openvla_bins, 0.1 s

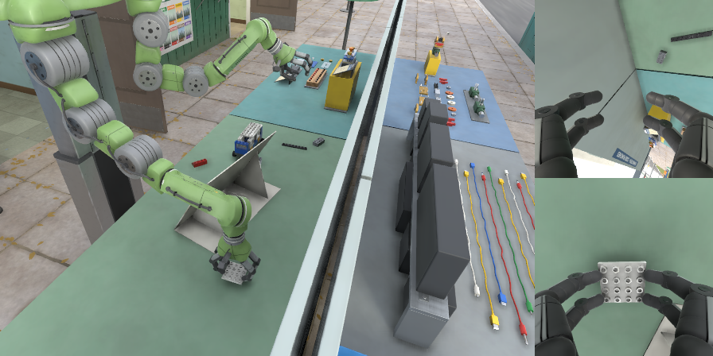R -98 284 1005, -4 79 61, -95 -22 22, 53, tips 18 -36 136, 18 33 134, -18 33 134, -18 -36 135. L 144 -428 1357, 70 47 54, -64 5 77, 56, tips 19 36 137, 18 -36 137, -18 -36 137, -18 36 137. Base. Camera 880, 5 -79 -61

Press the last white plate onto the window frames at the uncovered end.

129 121 124 128 128 128 76 128 128 128 128 128 128 128 128 128 128 128 128 128 128 128 128 128 128 114 128 128 128 128 128 128 128 128 128 128 128 128 128 128 128
